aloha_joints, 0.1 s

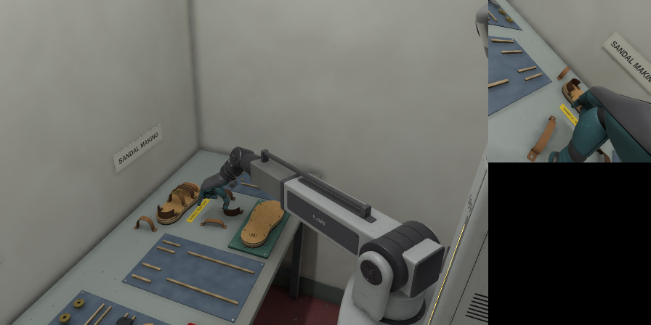R joints 33 85 146 30 -61 -55, 678 -299 891, 0 0 -100, 97 22 0, 55, tips 15 -3 122, 16 98 120, 6 36 87, -9 31 78, -19 32 71. Torso joints 646. Base. Camera 104 716 1758, 35 -79 -51, -92 -40 0
[0.575, 1.483, 0.146, 0.520, -1.061, -0.960, 0.59, 0.015, -0.003, 0.122, 0.016, 0.098, 0.120, 0.006, 0.036, 0.087, -0.009, 0.031, 0.078, -0.019, 0.032, 0.071, 0.646, 0.000, 0.000, 0.000]

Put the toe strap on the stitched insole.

[0.575, 1.473, 0.146, 0.523, -1.052, -0.965, 0.60, 0.015, -0.004, 0.122, 0.016, 0.098, 0.120, 0.006, 0.036, 0.087, -0.009, 0.031, 0.078, -0.018, 0.032, 0.071, 0.646, 0.000, 0.000, 0.000]
